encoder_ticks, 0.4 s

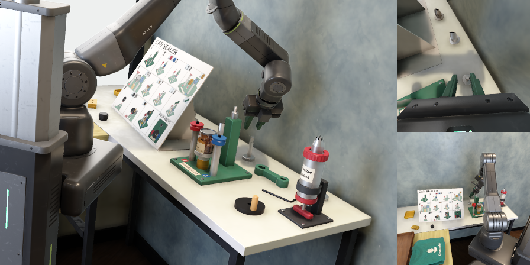R joints 54 53 68 41 58 80, 475 -441 120, 52 23 -82, 41 -91 0, 30. Torso joints 494. Base. Camera -1194 -546 642, 93 15 -33, 21 -97 14
2660,2652,2826,2513,2707,2954,30,494,0,0,2048

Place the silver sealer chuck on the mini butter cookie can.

2685,2659,2848,2573,2656,2952,30,494,0,0,2048
